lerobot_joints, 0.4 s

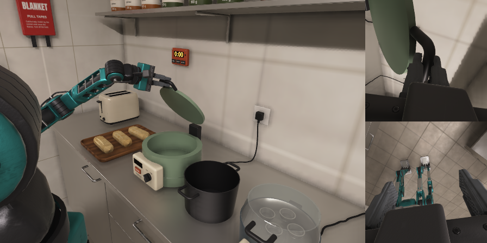R joints 142 28 -126 68 -47 101 -150, 483 -226 375, 0 0 -100, 0 -100 0, 94. L joints 142 85 -109 99 -134 68 -42, 492 590 434, 79 56 -27, 19 18 96, 14. Torso joints 232. Camera 584 -316 628, -2 93 -37, 100 4 2
{"right_j1.pos": 142.3, "right_j2.pos": 28.2, "right_j3.pos": -126.3, "right_j4.pos": 68.4, "right_j5.pos": -46.9, "right_j6.pos": 101.4, "right_j7.pos": -150.2, "right_grip.pos": 100, "left_j1.pos": 141.7, "left_j2.pos": 84.5, "left_j3.pos": -108.9, "left_j4.pos": 99.0, "left_j5.pos": -134.1, "left_j6.pos": 68.3, "left_j7.pos": -41.6, "left_grip.pos": 15, "t1.pos": 232.2}

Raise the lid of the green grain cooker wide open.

{"right_j1.pos": 142.2, "right_j2.pos": 28.2, "right_j3.pos": -126.3, "right_j4.pos": 68.5, "right_j5.pos": -46.9, "right_j6.pos": 101.4, "right_j7.pos": -150.2, "right_grip.pos": 100, "left_j1.pos": 140.0, "left_j2.pos": 75.7, "left_j3.pos": -114.8, "left_j4.pos": 79.1, "left_j5.pos": -139.8, "left_j6.pos": 47.7, "left_j7.pos": -40.2, "left_grip.pos": 10, "t1.pos": 232.3}
